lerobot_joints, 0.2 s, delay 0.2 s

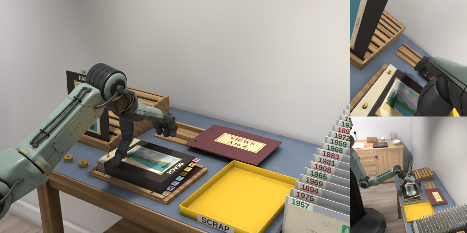R joints -34 7 114 7 -84 -10, 487 329 60, 1 2 -100, 70 71 2, 115, tips 20 -38 130, 27 150 131, 5 150 132, -16 151 127. Torso joints 625. Base. Camera 394 -822 666, 14 90 -41, 99 -17 -2
{"j1.pos": -33.8, "j2.pos": 7.4, "j3.pos": 114.0, "j4.pos": 7.5, "j5.pos": -84.0, "j6.pos": -9.9, "grip.pos": 100, "thumb_x.pos": 19.6, "thumb_y.pos": -37.6, "thumb_z.pos": 130.0, "index_x.pos": 27.3, "index_y.pos": 149.7, "index_z.pos": 131.1, "middle_x.pos": 5.1, "middle_y.pos": 150.3, "middle_z.pos": 132.0, "ring_x.pos": -15.9, "ring_y.pos": 151.2, "ring_z.pos": 127.5, "t1.pos": 625.2, "forward.pos": 0.0, "left.pos": 0.0, "turn_left.pos": 0.0}

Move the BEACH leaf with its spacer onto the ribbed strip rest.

{"j1.pos": -34.1, "j2.pos": 6.1, "j3.pos": 112.2, "j4.pos": 7.3, "j5.pos": -81.1, "j6.pos": -10.1, "grip.pos": 100, "thumb_x.pos": 19.8, "thumb_y.pos": -37.5, "thumb_z.pos": 130.0, "index_x.pos": 27.2, "index_y.pos": 150.1, "index_z.pos": 131.4, "middle_x.pos": 5.2, "middle_y.pos": 150.1, "middle_z.pos": 132.7, "ring_x.pos": -15.9, "ring_y.pos": 151.1, "ring_z.pos": 127.6, "t1.pos": 625.2, "forward.pos": -0.1, "left.pos": 0.0, "turn_left.pos": 0.0}
